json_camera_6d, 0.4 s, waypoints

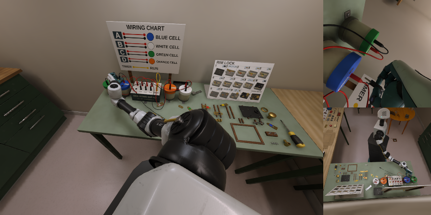R -311 -230 810, 33 -62 71, -94 -23 23, 0, tips 19 36 106, 19 55 107, 7 45 63, -10 43 56, -22 42 51. Base. Head -60 50. Camera 657, 1 -64 -77
{"arm": {"position": [-0.311, -0.230, 0.810], "rotation": [-0.022, 0.750, 0.661, -0.944, -0.233, 0.233], "gripper": 0.000, "thumb": [0.019, 0.036, 0.106], "index": [0.019, 0.055, 0.107], "middle": [0.007, 0.045, 0.063], "ring": [-0.010, 0.043, 0.056], "little": [-0.022, 0.042, 0.051]}, "base": [0.000, 0.000, 0.000], "head": [-1.040, 0.871]}

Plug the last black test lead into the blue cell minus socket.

{"arm": {"position": [-0.313, -0.208, 0.836], "rotation": [0.043, 0.696, 0.716, -0.955, -0.183, 0.235], "gripper": 0.000, "thumb": [0.020, 0.051, 0.098], "index": [0.022, 0.040, 0.098], "middle": [0.007, 0.045, 0.062], "ring": [-0.010, 0.043, 0.056], "little": [-0.022, 0.042, 0.051]}, "base": [0.000, 0.000, 0.001], "head": [-1.039, 0.871]}
